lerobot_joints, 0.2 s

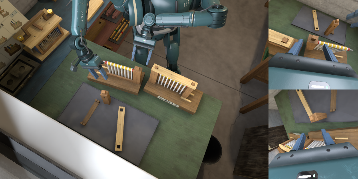R joints 2 146 -37 109 4 43 -11, 385 -454 1079, 44 29 -85, -47 -73 -49, 56. L joints 117 -18 -93 101 -117 76 -82, 333 -235 1078, 64 -38 -67, -50 -86 0, 71. Torso joints 383. Base. Camera 825 -390 1907, -37 10 -92, 22 98 1
{"right_j1.pos": 2.2, "right_j2.pos": 145.9, "right_j3.pos": -37.1, "right_j4.pos": 108.6, "right_j5.pos": 4.2, "right_j6.pos": 43.4, "right_j7.pos": -10.7, "right_grip.pos": 51, "left_j1.pos": 116.6, "left_j2.pos": -17.8, "left_j3.pos": -92.7, "left_j4.pos": 101.4, "left_j5.pos": -116.5, "left_j6.pos": 76.4, "left_j7.pos": -81.6, "left_grip.pos": 64, "t1.pos": 383.0, "forward.pos": 0.0, "left.pos": 0.0, "turn_left.pos": 0.0}

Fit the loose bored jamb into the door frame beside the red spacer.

{"right_j1.pos": -5.3, "right_j2.pos": 147.3, "right_j3.pos": -27.7, "right_j4.pos": 101.2, "right_j5.pos": -4.8, "right_j6.pos": 49.4, "right_j7.pos": -1.7, "right_grip.pos": 51, "left_j1.pos": 116.6, "left_j2.pos": -17.8, "left_j3.pos": -92.6, "left_j4.pos": 101.4, "left_j5.pos": -116.5, "left_j6.pos": 76.3, "left_j7.pos": -81.7, "left_grip.pos": 64, "t1.pos": 382.6, "forward.pos": 0.1, "left.pos": 0.0, "turn_left.pos": 0.0}
